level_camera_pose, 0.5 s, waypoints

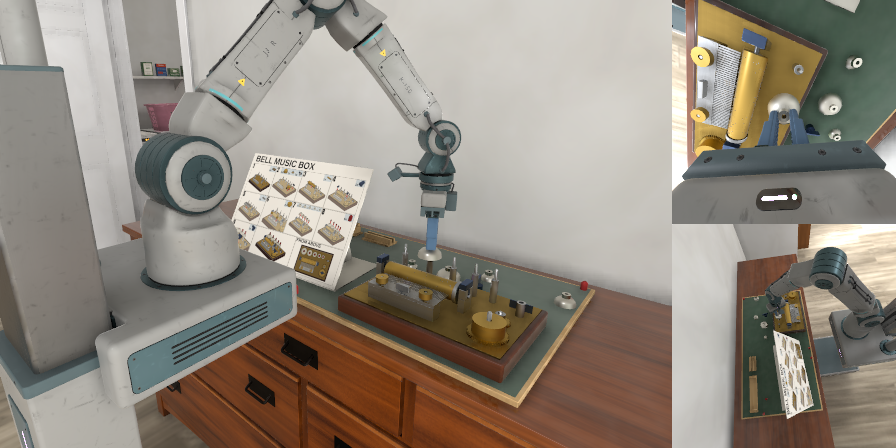R 207 318 849, 0 100 0, 28 0 96, 16. Base. Camera 462, 0 31 95, 100 0 0
R552580462500600500528500596016 B500500500

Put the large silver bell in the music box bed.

R552582462500600500528500596000
